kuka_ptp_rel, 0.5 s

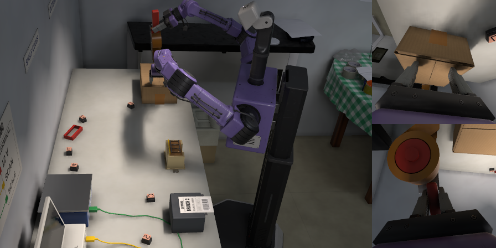R joints 143 78 62 97 -65 -67 7, 599 -419 1132, 81 18 -56, -37 89 -26, 26. L joints 123 4 67 84 -39 -50 9, 501 -167 972, 18 -53 -83, 95 33 0, 76. Torso joints 640. Base. Camera 75 1597 1971, 13 -81 -57, -98 -20 7

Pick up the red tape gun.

R: PTP_REL {A1 -0.93, A2 5.23, A3 -1.87, A4 8.27, A5 -8.00, A6 5.41, A7 5.30}
R: GRIP(0.0)
L: GRIP(76.3)
